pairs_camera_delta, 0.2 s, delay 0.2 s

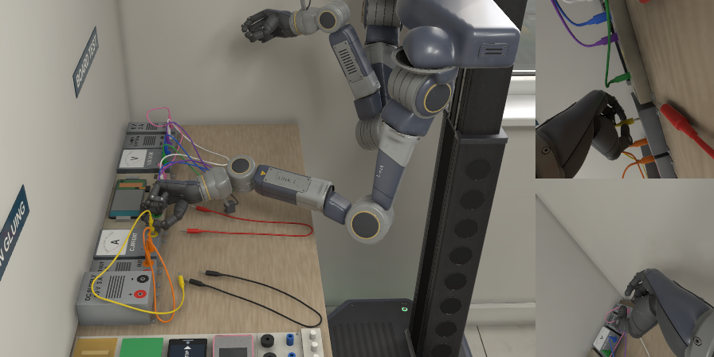R -62 -357 1755, -88 47 4, -24 -53 81, 10, tips 18 29 107, 18 65 108, 7 43 74, -10 40 66, -21 39 59. L -262 103 1546, -54 71 -45, 83 38 -40, 0, tips 17 -35 106, 19 -56 107, 6 -45 63, -10 -43 56, -22 -42 51. Base. Camera 999, 1 -84 -55

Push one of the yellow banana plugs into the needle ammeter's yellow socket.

R: position x=+0 y=+0 z=+0 rotation rx=+0.1 ry=+0.0 rz=+0.0 thumb thumb_x=+0 thumb_y=+0 thumb_z=+0 index index_x=+0 index_y=+0 index_z=+0 middle middle_x=+0 middle_y=+0 middle_z=+0 little little_x=+0 little_y=+0 little_z=-1 | L: position x=+0 y=+1 z=+0 rotation rx=+0.1 ry=+0.0 rz=-0.1 grip=+1 thumb thumb_x=+2 thumb_y=-9 thumb_z=-4 index index_x=+1 index_y=+8 index_z=-5 middle middle_x=+0 middle_y=+0 middle_z=+0 ring ring_x=+0 ring_y=+0 ring_z=+0 little little_x=+1 little_y=+1 little_z=+1 | base forward=+0 left=+0 turn_left=+0.0
